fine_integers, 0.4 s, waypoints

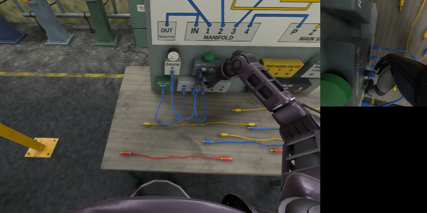R 605 -165 987, 56 77 -31, -17 -26 -95, 18, tips 14 19 91, 14 61 91, 5 37 63, -8 34 56, -18 33 50. Base. Head 2 56. Camera 121 -1 1446, 56 2 -83, 3 -100 0
60450,-16477,98738,-18166,5779,-4455,1759,1418,1879,9064,1380,6052,9143,484,3743,6339,-838,3364,5561,-1804,3291,5001,0,0,0,273,9780

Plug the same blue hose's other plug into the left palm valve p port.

60670,-16486,98635,-18059,5730,-4612,1021,1418,2379,9064,1380,5552,9143,483,3693,6393,-846,3404,5541,-1757,3295,4926,22,-8,-2,273,9777
